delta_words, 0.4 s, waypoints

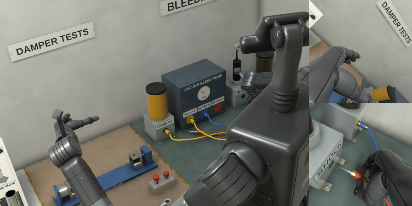R 372 1086 1597, -21 96 21, 85 7 51, 2, tips 17 35 106, 18 58 109, 7 45 62, -10 43 56, -22 42 51. L -298 737 1074, 49 17 86, 87 -21 -45, 96, tips 15 12 123, 21 -106 124, 4 -106 125, -13 -107 122, -28 -104 102. Base. Camera 1124, -5 54 84, 100 8 0

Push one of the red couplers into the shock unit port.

R left 7 up 2 away 9 tipnear 1 close 2t503522486i505478483m500499501r500500500l500500500 L right 0 tipaway 0
